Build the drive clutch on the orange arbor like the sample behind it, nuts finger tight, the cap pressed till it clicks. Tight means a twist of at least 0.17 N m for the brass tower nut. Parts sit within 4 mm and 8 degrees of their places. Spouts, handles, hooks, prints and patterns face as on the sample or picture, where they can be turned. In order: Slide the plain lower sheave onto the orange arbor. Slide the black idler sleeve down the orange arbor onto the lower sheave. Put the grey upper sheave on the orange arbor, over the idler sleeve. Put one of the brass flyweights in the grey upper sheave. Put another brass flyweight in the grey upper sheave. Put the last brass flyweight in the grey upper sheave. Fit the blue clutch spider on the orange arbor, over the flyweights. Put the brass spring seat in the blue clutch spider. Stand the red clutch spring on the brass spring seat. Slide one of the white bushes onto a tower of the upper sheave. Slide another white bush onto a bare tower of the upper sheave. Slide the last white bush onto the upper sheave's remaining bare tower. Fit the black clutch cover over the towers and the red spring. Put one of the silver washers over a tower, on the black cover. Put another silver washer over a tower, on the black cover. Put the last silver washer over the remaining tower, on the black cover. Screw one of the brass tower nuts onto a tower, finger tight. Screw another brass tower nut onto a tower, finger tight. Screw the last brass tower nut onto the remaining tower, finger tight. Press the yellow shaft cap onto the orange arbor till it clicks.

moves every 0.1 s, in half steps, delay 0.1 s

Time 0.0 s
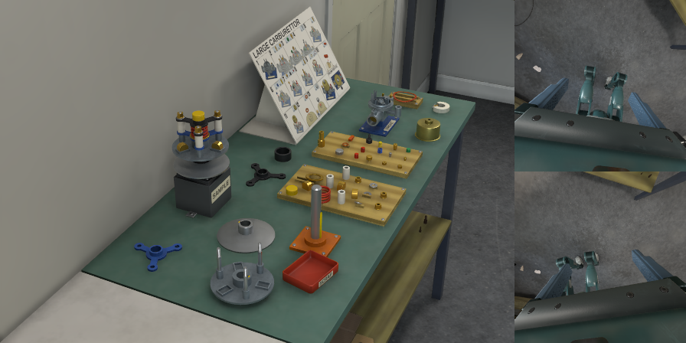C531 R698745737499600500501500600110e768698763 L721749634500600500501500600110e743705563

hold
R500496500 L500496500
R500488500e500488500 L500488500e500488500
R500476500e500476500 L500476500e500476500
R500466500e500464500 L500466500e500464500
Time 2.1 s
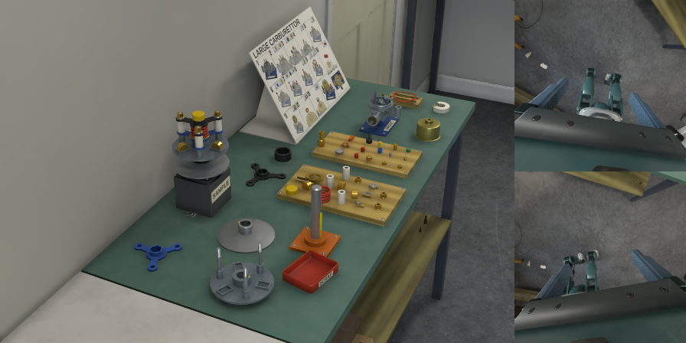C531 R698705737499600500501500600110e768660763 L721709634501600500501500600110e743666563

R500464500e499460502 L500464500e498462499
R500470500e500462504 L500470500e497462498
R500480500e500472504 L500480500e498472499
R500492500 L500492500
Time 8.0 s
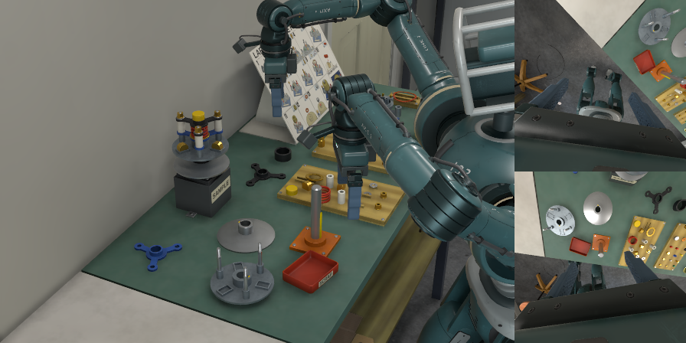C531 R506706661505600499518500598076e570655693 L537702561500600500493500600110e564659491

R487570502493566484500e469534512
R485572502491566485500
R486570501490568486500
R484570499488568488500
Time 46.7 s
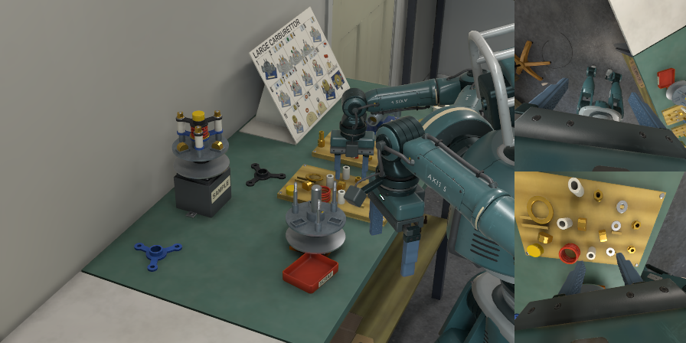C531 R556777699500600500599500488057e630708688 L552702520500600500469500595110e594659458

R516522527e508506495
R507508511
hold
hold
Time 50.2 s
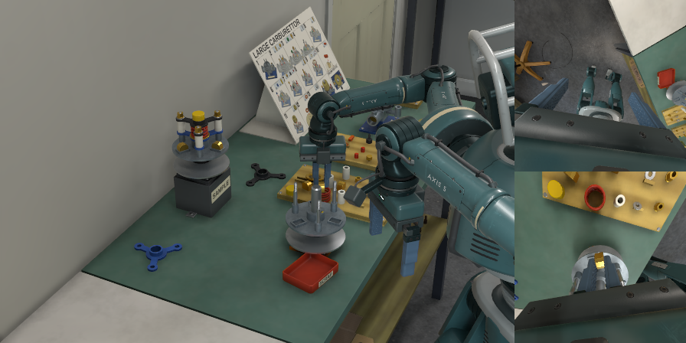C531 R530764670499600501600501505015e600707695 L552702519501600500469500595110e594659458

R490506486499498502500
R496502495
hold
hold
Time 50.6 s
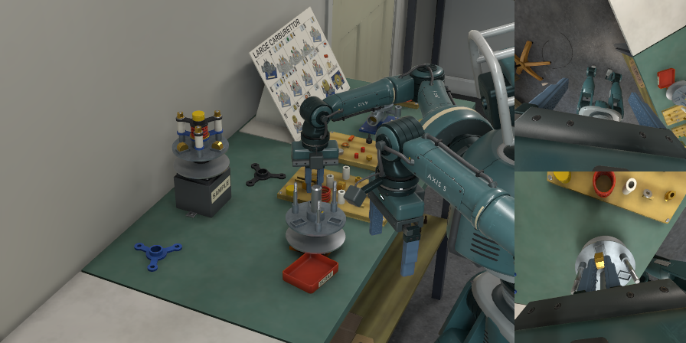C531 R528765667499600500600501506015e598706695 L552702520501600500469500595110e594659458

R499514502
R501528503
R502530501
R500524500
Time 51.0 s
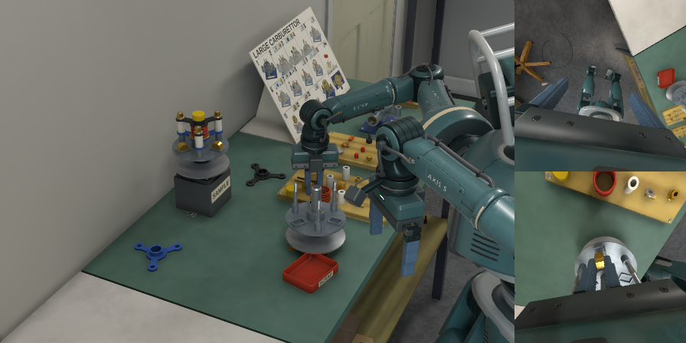C531 R528769667499600500600501506015e598706695 L552702520501600500469500595110e594659458

R500520500
R500516500
Re497506498
R500502500
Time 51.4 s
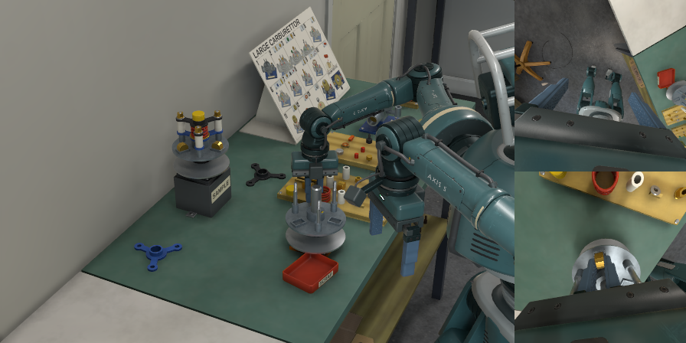C531 R528773667499600501600501506015e598706695 L552702520501600500469500595110e594659458

hold
hold
R501500498500500500513
hold
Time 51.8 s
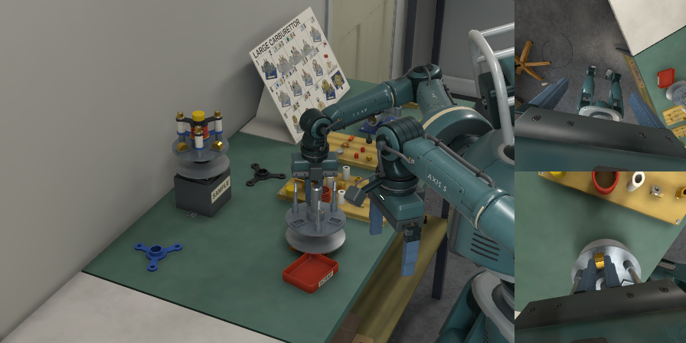C531 R528773667499600500600501506016e598706695 L552702520501600500469500595110e594659458

R500500500
hold
R500496500
R500478500
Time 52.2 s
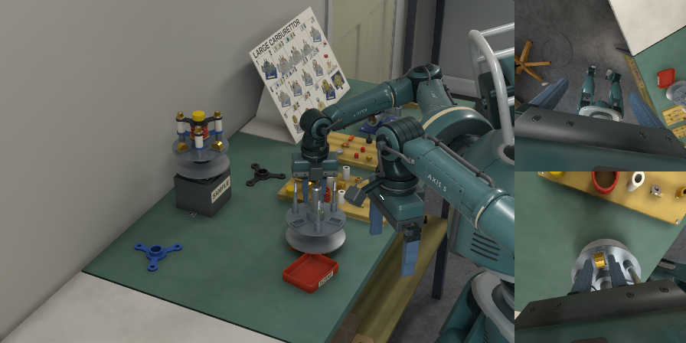C531 R528773667499600500600501506028e598706695 L552702520501600500469500595110e594659458

R500456500
R500430504500508500500
R499418513500520500500e507508500
R498450529500544500500e506512499
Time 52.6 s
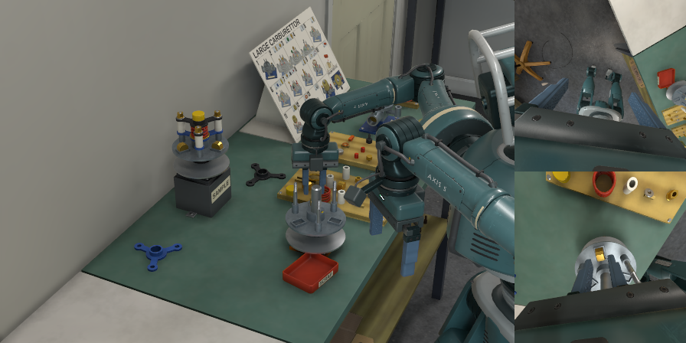C531 R528762668498600501600502502028e599707695 L552702519501600500469500595110e594659458

R499494544499564497500
R498520548499574497500
R498526548500574500500
R498530548502574501500e513504498
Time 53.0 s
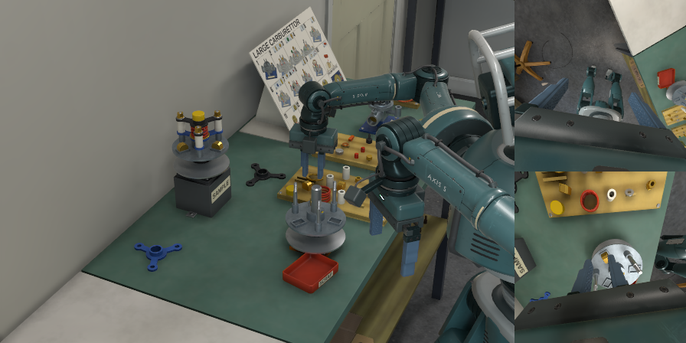C531 R527760677500600500590501456028e601707695 L552702520501600500469500595110e594659458

R500530549502574501500
R498530548500574500500
R498530548500574500500
R497528547500574500500e500504500
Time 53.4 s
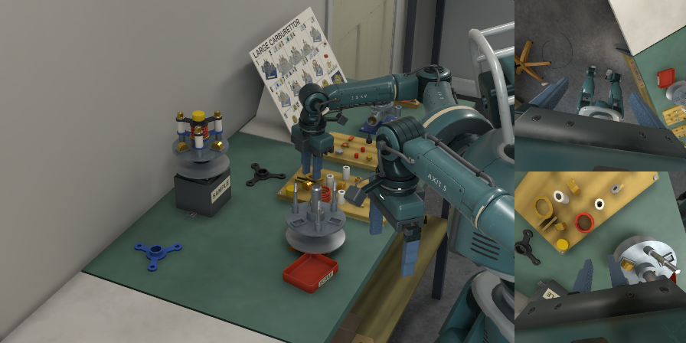C531 R527767687500600501554501416028e603707695 L552702520500600500469500595110e594659458

R498528548500574500500e496510500
R498530548500574500500
R498530548502574501500
R498530548502574501500
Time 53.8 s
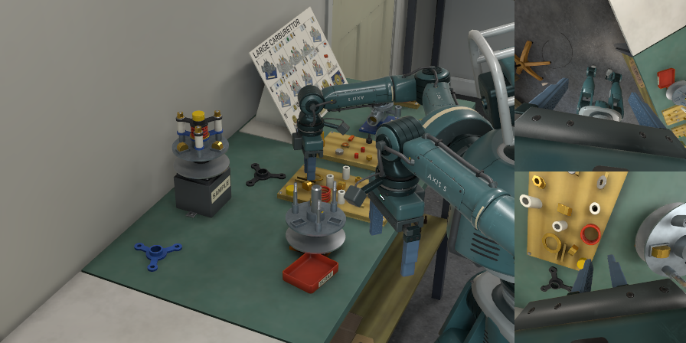C531 R527773698500600500501500400028e602708695 L552702520500600500469500595110e594659458

R498528548500574500500e486506501
R497528547500574500500e483508501
R498528546500572500500e486506501
R500524538500560500500e486504501
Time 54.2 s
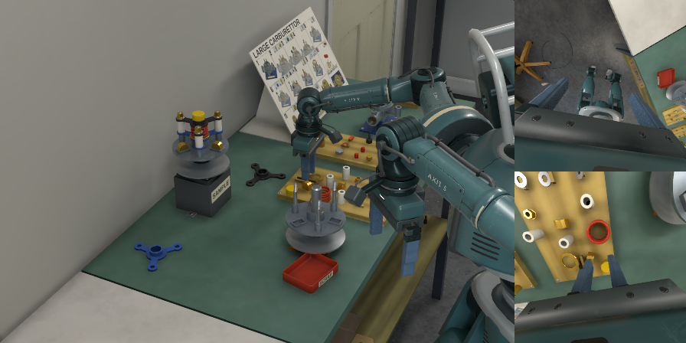C531 R526779708500600501448501415028e599709695 L552702520501600500469500595110e594659458

R498516529500546500500e488502500
R499510516502524501500
R500504504502508501500
hold
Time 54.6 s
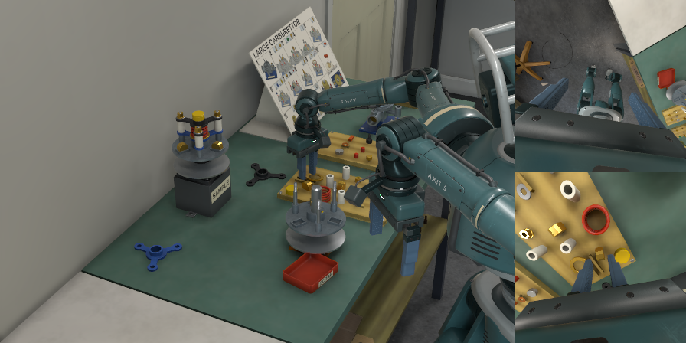C531 R526783714500600501426500432028e598709695 L552702520501600500469500595110e594659458

R500498500
R500502500
R500518500500496500500
R501532498
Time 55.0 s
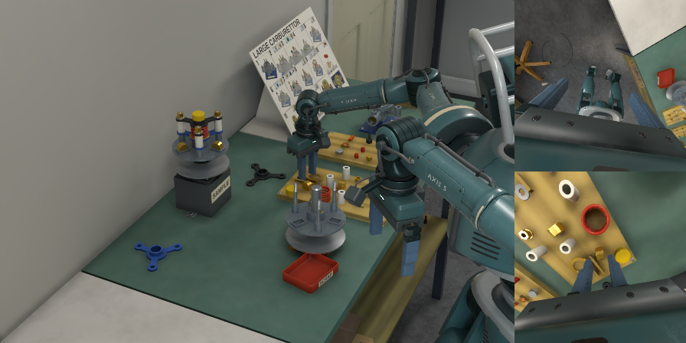C531 R526784713500600501427500432028e597709695 L552702519501600500469500595110e594659458

R501534498500496500500
R503528499
R502516501
hold
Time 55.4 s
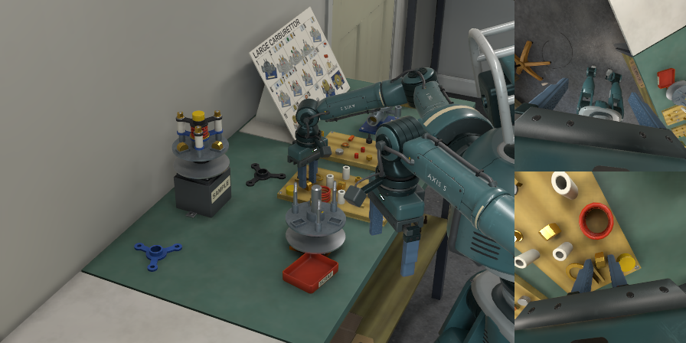C531 R526790713500600501428500430028e596709695 L552702520501600500469500595110e594659458

hold
hold
R500500500500500500481
hold
hold
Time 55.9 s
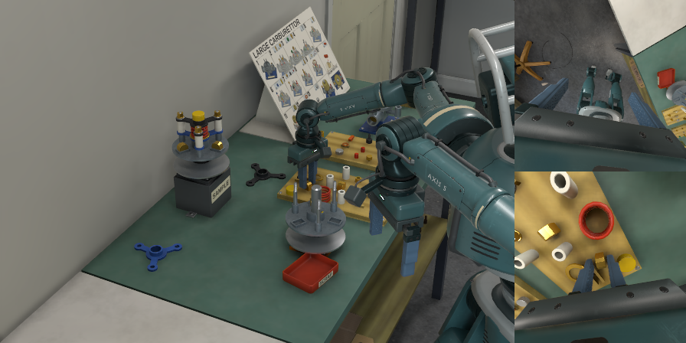C531 R526790713500600501428500430016e596709695 L552702520501600500469500595110e594659458

hold
hold
hold
R498490499500500500494
R499472497
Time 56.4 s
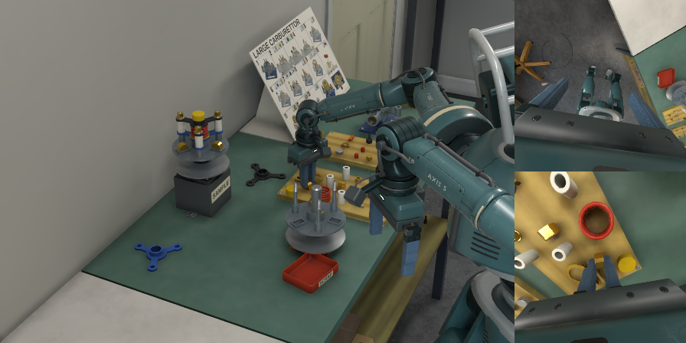C531 R526789713500600501428500430015e596709695 L552702520501600500469500595110e594659458

R499452486500492500500e516500501
R495432466500480500500e516500501
R491426445500468500500e519498500
R490430428500456500500e509496501 Le503494502
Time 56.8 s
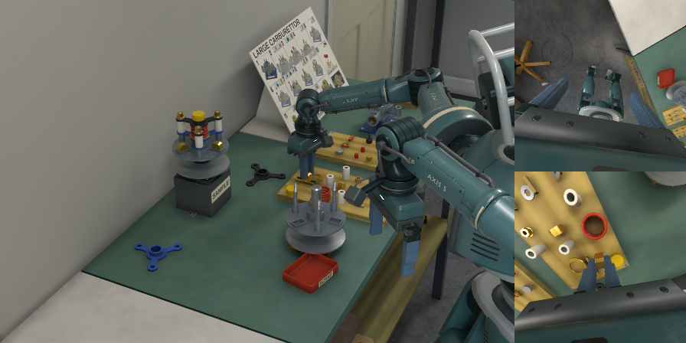C531 R525776707499600501438500421015e600709695 L552702520501600500469500595110e594659458

R489436418499450497500e500500500
R489438415498448499500
R487440414498448499500
R489438415500450500500
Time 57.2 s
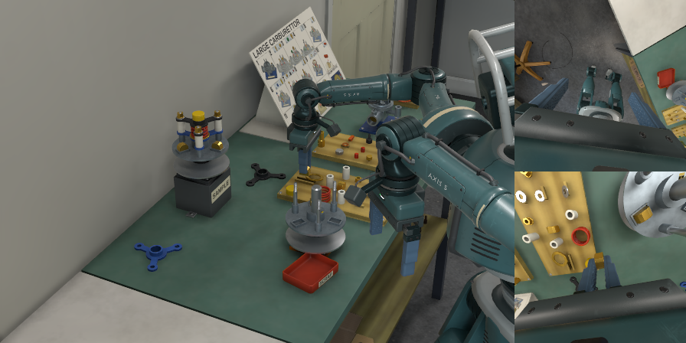C531 R523763689500600501472501404015e599708695 L552702520501600500469500595110e595659458

R489440415500450500500
R488440413498448499500
R487446410498446499500
R487456407498444499500
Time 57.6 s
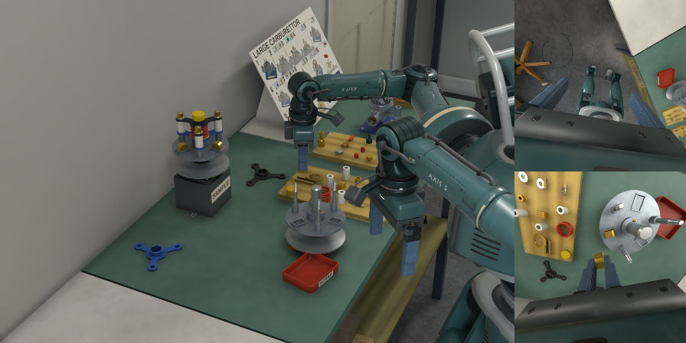C531 R520750670499600501511501401015e591707695 L552702520501600500469500595110e595659458

R487480407500444500500
R487514410500446500500
R491548426498456499500
R494576449498470499500
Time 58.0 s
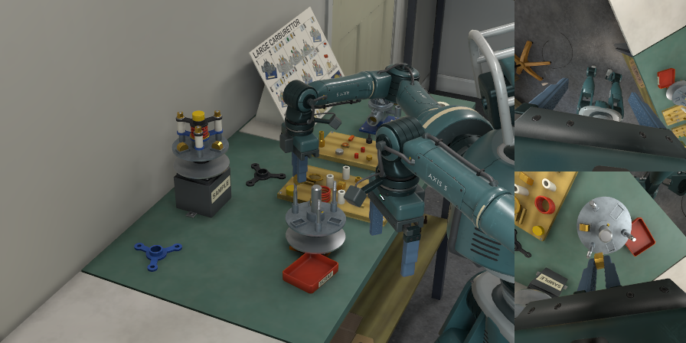C531 R518752651500600501548501412015e580705694 L552702519501600500469500595110e595659458

R496580472499482502500
R498564487499492502500
R500538496
R500516500500500500500
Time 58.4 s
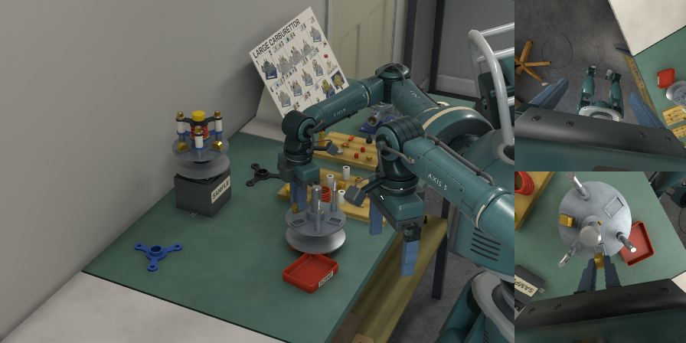C531 R517765647499600500555501416015e577705693 L552702520501600500469500595110e595659458

hold
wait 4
R499498502
hold
R500498500
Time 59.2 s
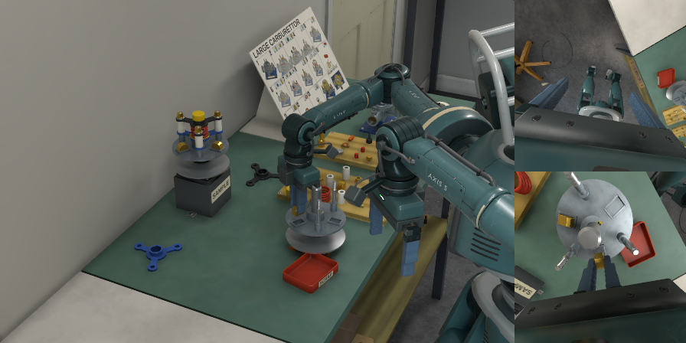C531 R517766647500600500555501417015e577705693 L552702520501600500469500595110e595659458

hold
hold
R500514500
R501528498500498500500
R501532498
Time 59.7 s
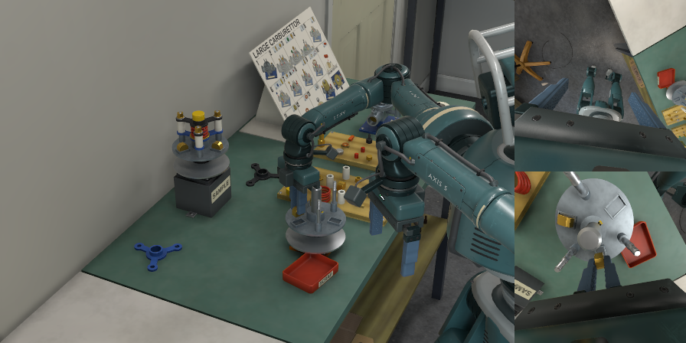C531 R517769647500600500555501417015e577705693 L552702520501600500469500595110e595659458

R500526500e499506502
R500520500e499506502
R500516500e500502500
Re500500500
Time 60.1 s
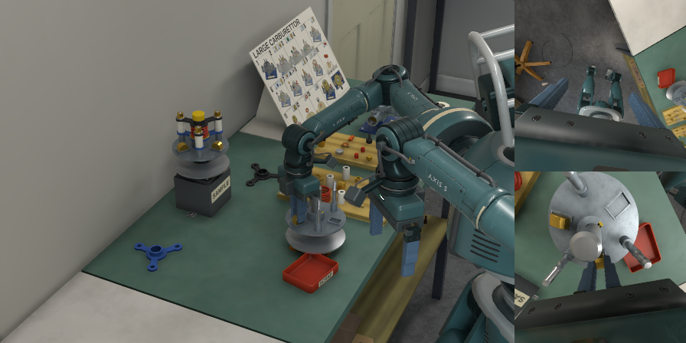C531 R517773647500600500556501417015e576706693 L552702520501600500469500595110e595659459

hold
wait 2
R500502500500500500513
hold
hold
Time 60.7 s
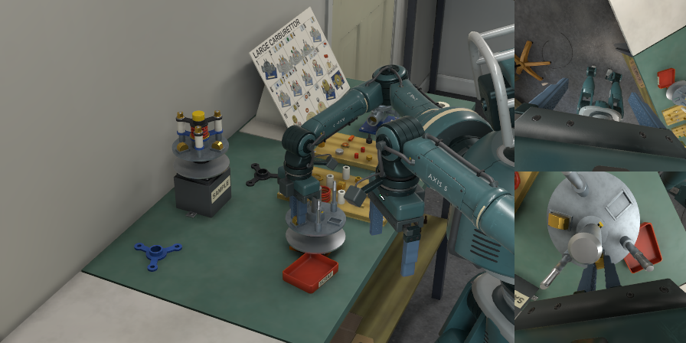C531 R517774647499600500556501417019e576706693 L552702520501600500469500595110e595659459

hold
R500490500
R500470500
R501444503
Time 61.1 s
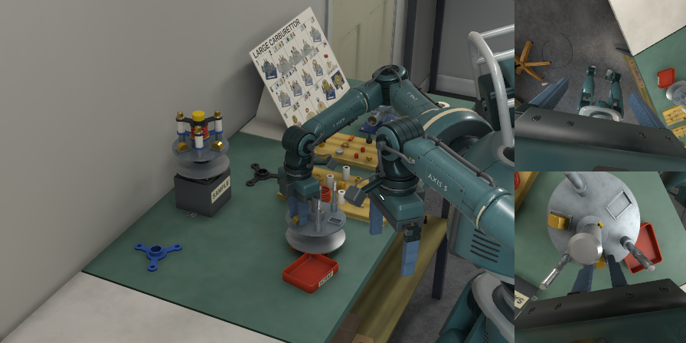C531 R517772647499600500556501417028e577706693 L552702520501600500469500595110e595659459

R503420507500498500500
R510410518500496500500
R517412534500492500500e529508506 Le498500499
R527438555500488500500
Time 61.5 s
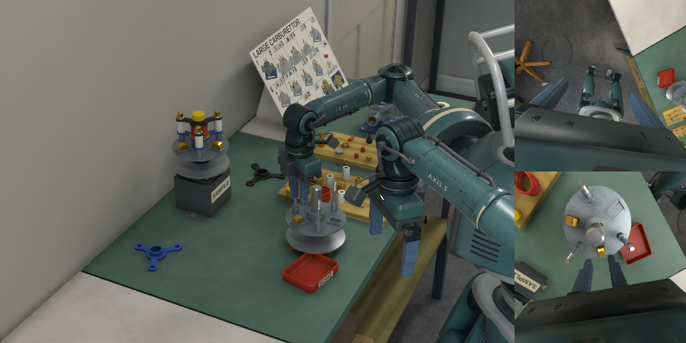C531 R519755650499600500558501418028e582706694 L552702519501600500469500595110e595659459

R537474577498484499500
R546506589499482497500
R545526591501482498500e586512501
R542540587502482501500e580514495
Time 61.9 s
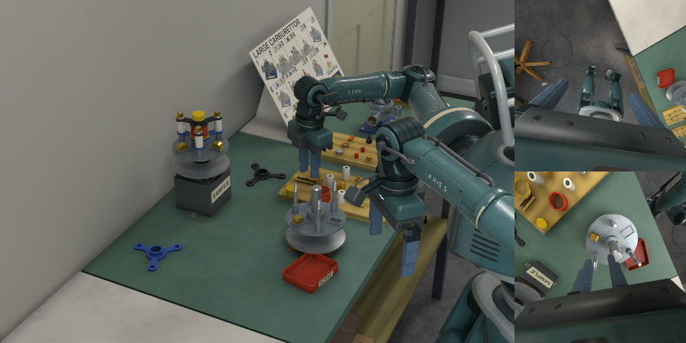C531 R527751667500600500567500426028e598708695 L552702520501600500469500595110e595659458

R541548586502482501500
R542552585500482500500
R541554582500482500500
R539554581500482500500e547508489
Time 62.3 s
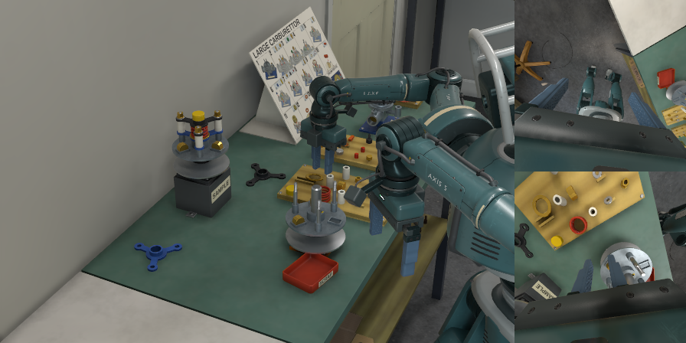C531 R536761685500600500576500435028e613709693 L552702520500600500469500595110e595659458

R541554582503482499500
R539552581502482501500
R541552579500484500500
R535546569500486500500
